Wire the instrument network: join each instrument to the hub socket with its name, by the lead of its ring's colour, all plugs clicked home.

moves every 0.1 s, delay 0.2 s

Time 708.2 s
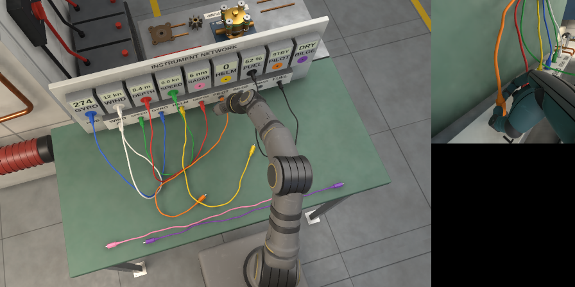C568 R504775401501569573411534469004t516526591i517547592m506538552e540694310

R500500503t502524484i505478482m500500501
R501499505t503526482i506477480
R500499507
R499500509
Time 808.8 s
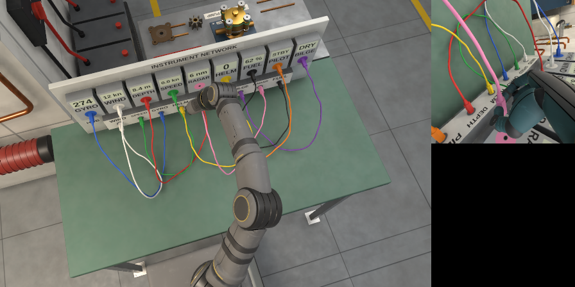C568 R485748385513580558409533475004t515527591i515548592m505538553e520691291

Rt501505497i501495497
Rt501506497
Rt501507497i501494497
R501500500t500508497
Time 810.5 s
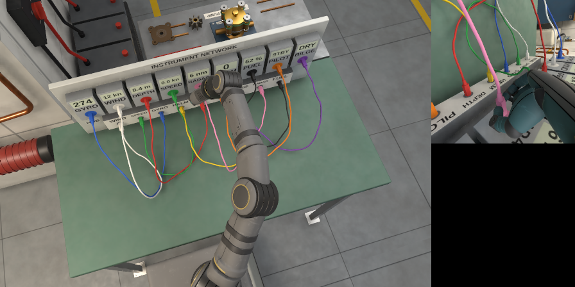C568 R487748394505577564412534466004t515526591i515548592m505538553e520699299

R498501506
R498501506
hold
R499501503t500509496i502492495
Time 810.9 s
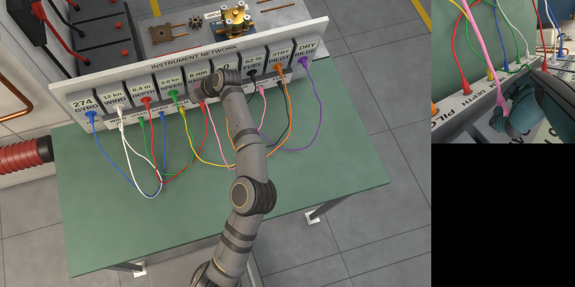C568 R486748396505577564412534466004t515526591i515548592m505538553e519700300

Rt500511495i502490494
Rt500513494i502488493
Rt501516492i503486491
Rt501517491i503485490
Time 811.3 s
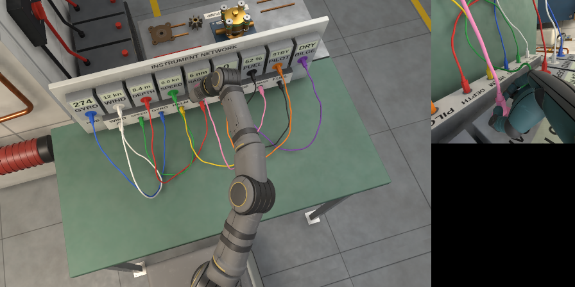C568 R486748396505577564412534466004t516526591i516547592m505538553e519701301

R499502501t501518490i502484489
R500501503t502524485i505480484m500499500
R500501505t503526482i506478481
R500500508t503527481i506477480
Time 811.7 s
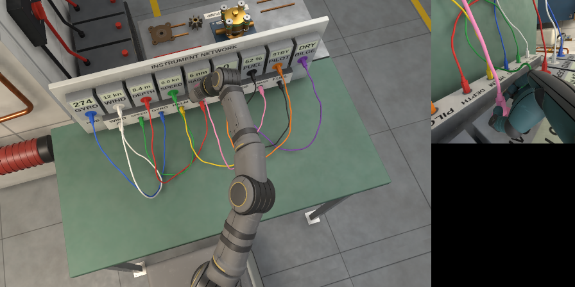C568 R486748396505577564412534466004t516526591i516547592m505538553e519701301

R498500509
R498501510
R499501510
R501501510
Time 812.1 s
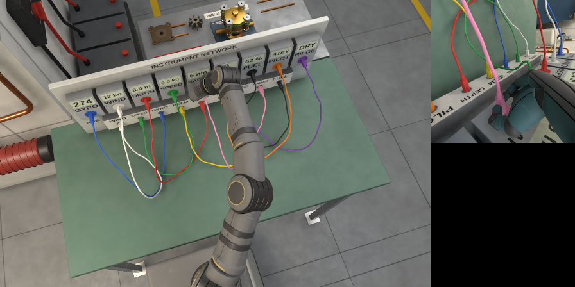C568 R486747398505577564412534466003t518527591i515548592m505538553e518702302

R501499510
R501499510t499523483i506476479
hold
hold
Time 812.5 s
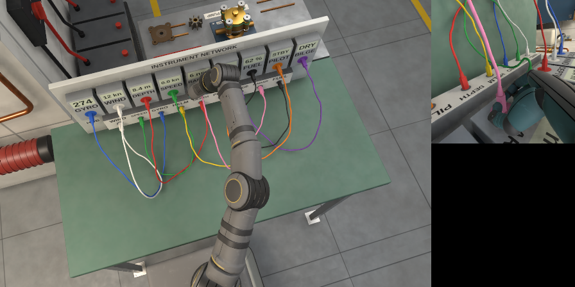C568 R485748399505577563413534465001t520530590i515548592m505538553e516704304

hold
R502500505t500520486i505478483
R502500502t499509495i502489494
R503500500t500499500i500499500
R503500499i500501500
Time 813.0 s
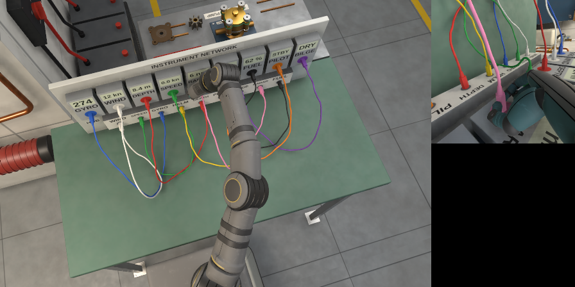C568 R485748399505577563413534465001t520530590i516549592m505538553e516705304

R502500499t500498500i499501500
R501499499t500498500i499501499
R500497499t500495500i499504499
R499493498t497492501i499508498m500499504
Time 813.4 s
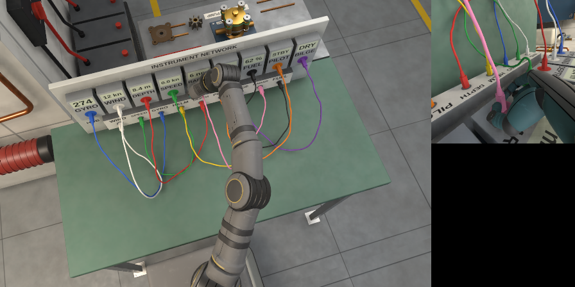C568 R486747399505577564412534466004t520528590i516551593m505538553e517703303

R496487496t496494501i499508498m500500505
R494482494t495497500i499504499m500501506
R494482494t496499500m500500505
R495484495i500499501m500500504
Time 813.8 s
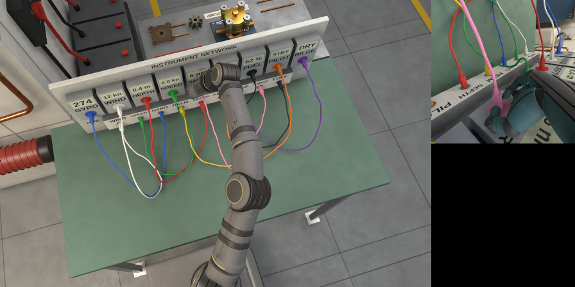C568 R485745399505577564412534466013t518522590i515558591m505537556e516702302

R497490497m500499503
Ri500499500
hold
Rm500500501
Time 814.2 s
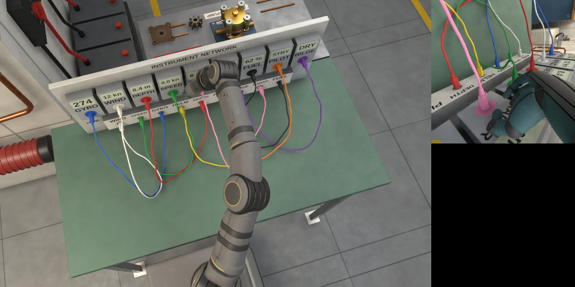C568 R484739397505577564412534466014t515521590i514559592m505537561e515700301

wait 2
R500497497501500500500t499494500i499506500
R500491493t499492500i499508500
R501480482502501501500
R504472471503501502500
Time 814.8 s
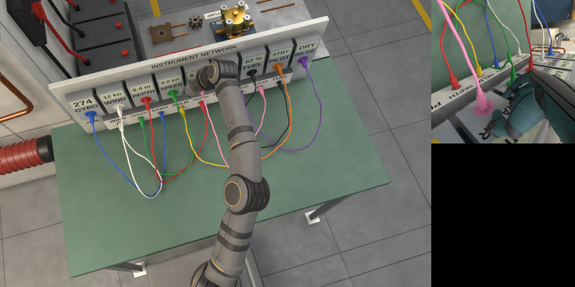C568 R483739396505577564412534466015t514520590i514559591m505537562e515699301

R510469456506501503500i500501500
R516473444509501504500
R521487436509502504500e514459420
R523500433e501466421
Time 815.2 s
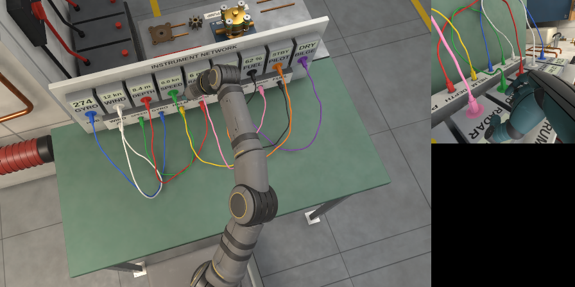C568 R485730388504574567411534468026t513513590i513566591m505537562e519691291

R523509434498500499500
R521510437492498496500
R516508448489497496500
R511505462490498496500
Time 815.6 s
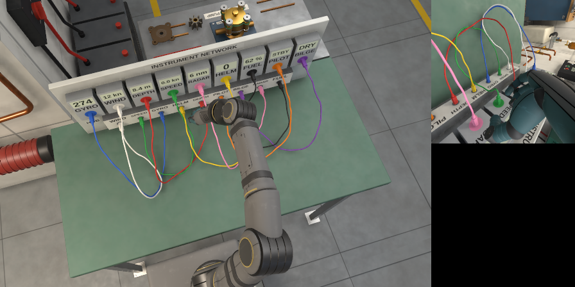C568 R492727367504568573410534473026t513513590i513566591m505537562e521678265

R506502478493498498500
hold
hold
hold
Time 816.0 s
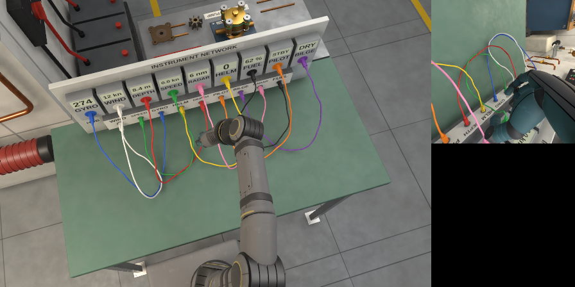C568 R496729352505575565412535467026t513513590i513566591m505537562e517675255

hold
hold
hold
hold
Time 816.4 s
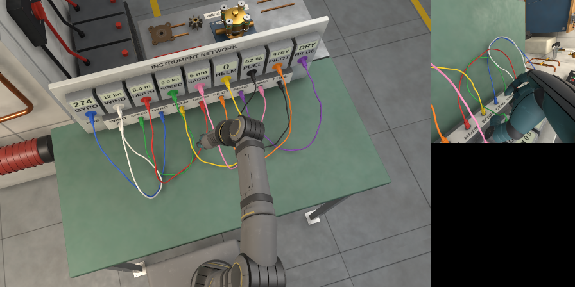C568 R496729351505576564412534466026t513513590i513566591m505537562e517675255

hold
hold
hold
hold
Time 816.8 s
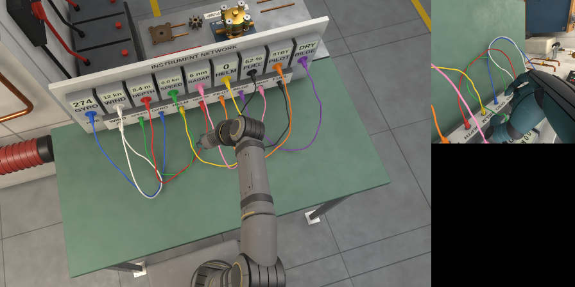C568 R497729351505576564412534466026t513513590i513566591m505537562e517675255

done
